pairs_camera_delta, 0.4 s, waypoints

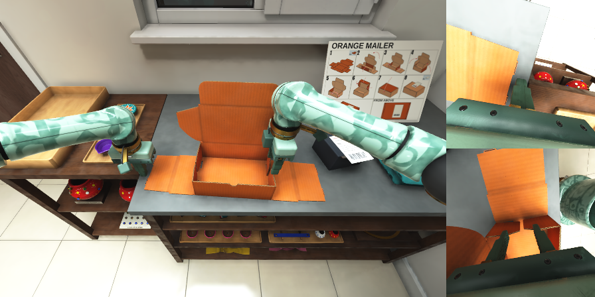R 145 39 567, -1 67 74, -1 74 -67, 50. L -257 76 630, 0 67 74, -100 0 1, 0. Base. Head 2 48. Camera 1291, 0 -67 -74

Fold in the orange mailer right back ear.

R: position x=+2 y=+6 z=+9 rotation rx=-0.9 ry=+0.4 rz=-0.3 grip=+2 | L: position x=+11 y=-4 z=+7 rotation rx=+0.0 ry=+1.5 rz=+1.7 | base forward=+0 left=+0 turn_left=+0.0
